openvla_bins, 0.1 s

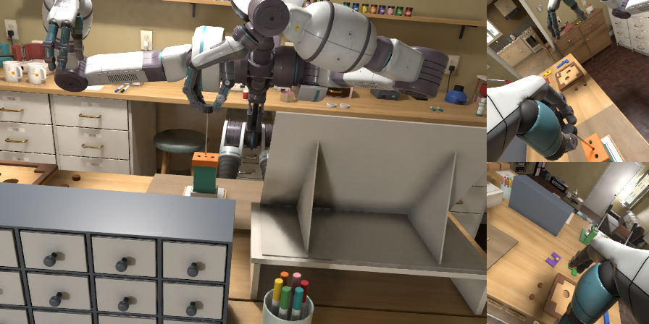R -477 -283 1130, -8 91 40, -3 40 -92, 119, tips 21 -13 152, 30 130 154, 6 130 155. L -84 -142 1003, -10 91 40, 99 10 2, 14, tips 22 -40 153, 35 -75 155, 9 -75 154. Base. Camera 554, 8 -91 -40

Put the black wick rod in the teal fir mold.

128 128 128 128 128 128 255 128 128 128 128 128 128 128 128 128 128 129 128 128 128 128 0 128 128 128 128 128 128 128 128 128 128 128 128
